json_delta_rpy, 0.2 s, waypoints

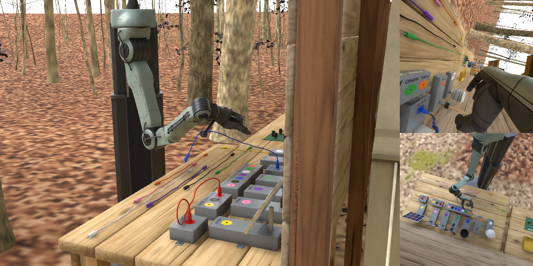R 321 456 212, 12 89 -45, -99 12 -2, 44, tips 19 13 146, 19 99 146, 8 52 90, -14 48 80. Base. Camera 2086 -21 625, -96 15 -23, 16 99 -2

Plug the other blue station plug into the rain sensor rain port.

{"arm": {"position": {"x": -0.1, "y": -0.4, "z": 39.3}, "rotation": {"roll": -0.1, "pitch": -0.1, "yaw": 0.2}, "thumb": {"thumb_x": 0.0, "thumb_y": -0.1, "thumb_z": 0.0}, "index": {"index_x": 0.0, "index_y": -0.1, "index_z": 0.0}, "middle": {"middle_x": 0.0, "middle_y": 0.2, "middle_z": -0.5}, "ring": {"ring_x": 0.0, "ring_y": 0.4, "ring_z": 0.8}}}
